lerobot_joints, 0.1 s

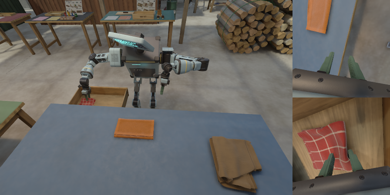R joints -29 63 43 110 66 -63 -87, 308 -600 690, 21 -7 -97, -98 2 -22, 38. L joints 138 60 -90 136 83 -79 -14, 449 201 962, 43 -15 -89, -90 1 -43, 39. Torso joints 332. Base. Camera 1259 178 1736, -69 -9 -72, -9 99 -4
{"right_j1.pos": -29.5, "right_j2.pos": 62.7, "right_j3.pos": 43.4, "right_j4.pos": 109.6, "right_j5.pos": 65.8, "right_j6.pos": -62.9, "right_j7.pos": -86.9, "right_grip.pos": 35, "left_j1.pos": 138.4, "left_j2.pos": 59.8, "left_j3.pos": -89.8, "left_j4.pos": 136.1, "left_j5.pos": 83.1, "left_j6.pos": -79.3, "left_j7.pos": -14.1, "left_grip.pos": 36, "t1.pos": 331.9, "forward.pos": 0.0, "left.pos": 0.0, "turn_left.pos": 0.0}

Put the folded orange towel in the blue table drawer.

{"right_j1.pos": -29.8, "right_j2.pos": 62.2, "right_j3.pos": 44.1, "right_j4.pos": 110.0, "right_j5.pos": 65.9, "right_j6.pos": -63.4, "right_j7.pos": -87.1, "right_grip.pos": 35, "left_j1.pos": 138.4, "left_j2.pos": 59.8, "left_j3.pos": -89.8, "left_j4.pos": 136.1, "left_j5.pos": 83.1, "left_j6.pos": -79.3, "left_j7.pos": -14.1, "left_grip.pos": 36, "t1.pos": 331.8, "forward.pos": 0.0, "left.pos": -0.2, "turn_left.pos": 0.0}
